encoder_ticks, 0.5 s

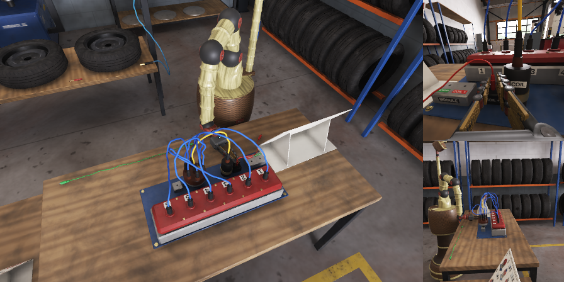R joints 51 16 78 85 124 84 1, 517 -236 58, 99 8 -10, 8 -100 -1, 19. Torso joints 219. Base. Camera 1116 -700 1059, -58 31 -75, 46 89 1
2627,2235,2934,3011,3462,3000,2063,19,219,0,0,2048

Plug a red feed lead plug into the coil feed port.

2659,2217,2935,3034,3421,2996,2059,19,219,0,0,2048
